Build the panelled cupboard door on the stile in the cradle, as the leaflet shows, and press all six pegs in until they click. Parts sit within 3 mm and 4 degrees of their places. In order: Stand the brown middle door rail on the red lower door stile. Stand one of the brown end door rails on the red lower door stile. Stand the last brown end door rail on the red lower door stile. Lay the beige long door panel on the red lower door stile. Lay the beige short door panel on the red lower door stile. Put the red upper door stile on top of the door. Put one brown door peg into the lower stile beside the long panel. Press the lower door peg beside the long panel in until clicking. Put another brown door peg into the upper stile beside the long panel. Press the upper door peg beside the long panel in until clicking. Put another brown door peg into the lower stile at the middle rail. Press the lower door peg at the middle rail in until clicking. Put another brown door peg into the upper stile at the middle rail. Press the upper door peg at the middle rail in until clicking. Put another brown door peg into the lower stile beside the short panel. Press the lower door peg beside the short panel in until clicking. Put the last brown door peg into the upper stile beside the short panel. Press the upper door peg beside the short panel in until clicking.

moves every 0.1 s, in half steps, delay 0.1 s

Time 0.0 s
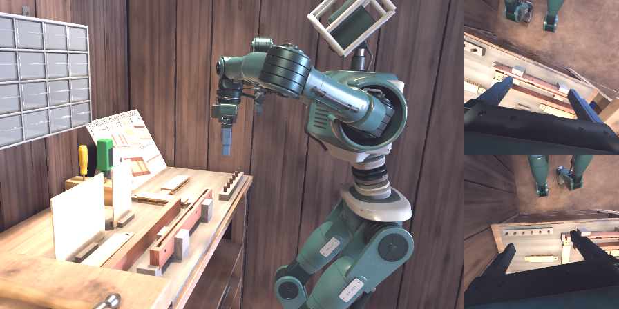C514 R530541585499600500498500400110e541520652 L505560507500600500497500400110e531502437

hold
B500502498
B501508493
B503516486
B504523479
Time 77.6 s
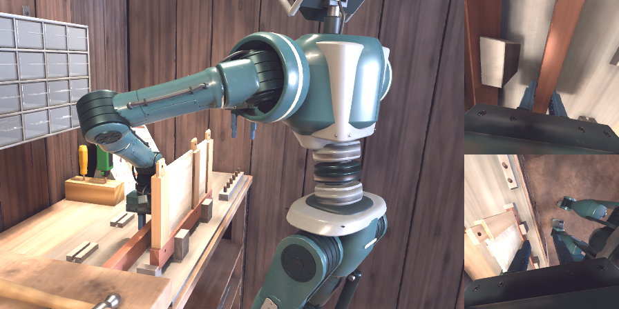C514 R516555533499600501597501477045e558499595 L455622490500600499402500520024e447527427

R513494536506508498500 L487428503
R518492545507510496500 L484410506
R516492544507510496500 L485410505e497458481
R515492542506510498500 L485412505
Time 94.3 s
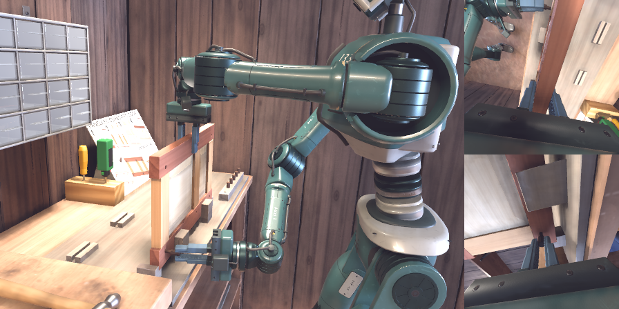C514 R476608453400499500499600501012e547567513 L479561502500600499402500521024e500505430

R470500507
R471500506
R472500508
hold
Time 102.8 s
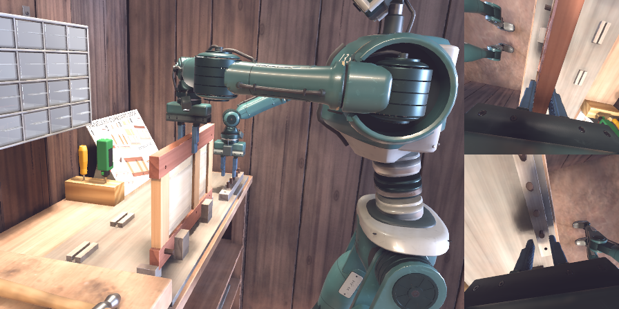C514 R505603593499600500598501480030e574515593 L479561502500600499402500521024e500505430

R500548500500502500500
R501544502
R501526502e489504496
R500512500
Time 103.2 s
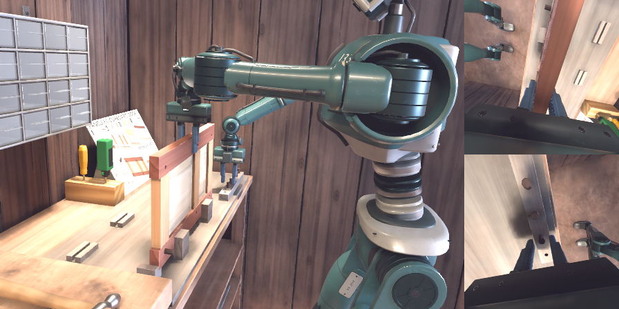C514 R505611594499600500598501479030e571519592 L479561502500600499402500521024e499505430

R497506500
hold
R500500500500500500470
hold
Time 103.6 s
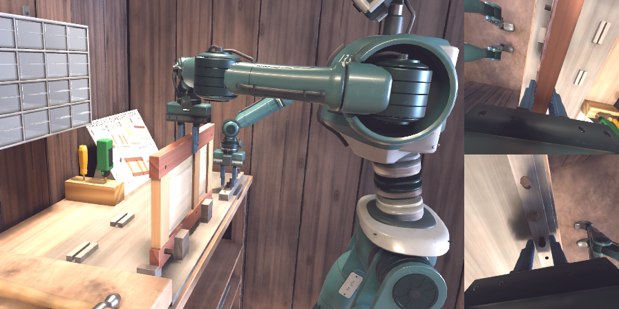C514 R505612593499600500598501479030e570519591 L479561502500600499402500521024e500506430

hold
hold
hold
hold
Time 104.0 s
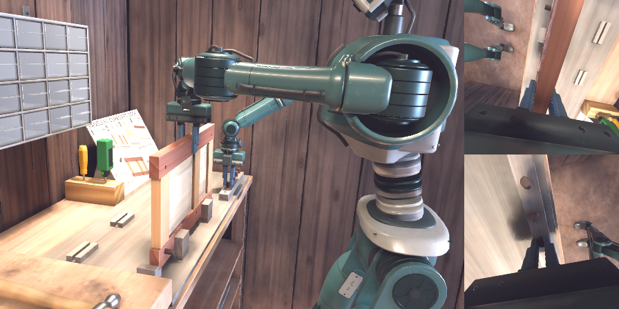C514 R505612593499600500598501479012e570518591 L479561502500600499402500521024e500506430

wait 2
R500464500
R499428496501500504500
R494422474503496516500
R491438450505494527500
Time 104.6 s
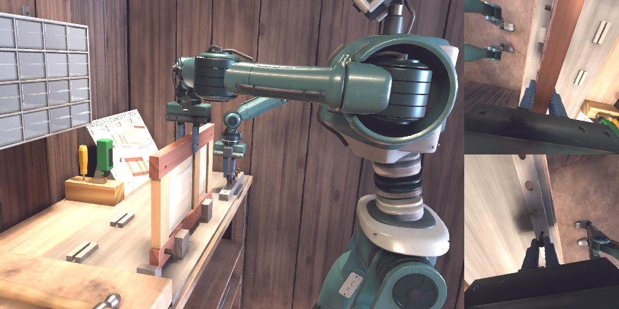C514 R505602593495600501598505479012e574515593 L479561502500600499402500521024e500506430

R486460425503490534500
R485478408503488534500
R484492398502488533500
R486500394502488533500e500502500
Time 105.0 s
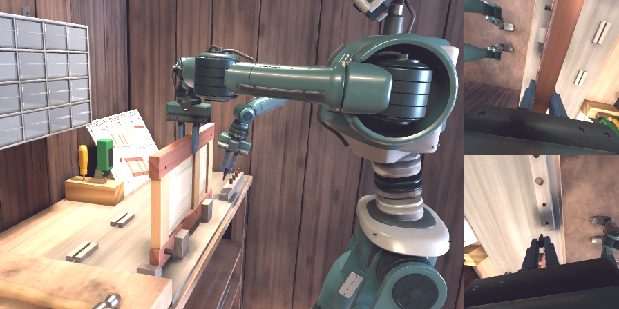C514 R502595576471596503595529487012e584512595 L479561502500600499402500521024e500506430

R486504394502488533500
R486502394502488533500
R487498395500490531500
R487494395500492534500
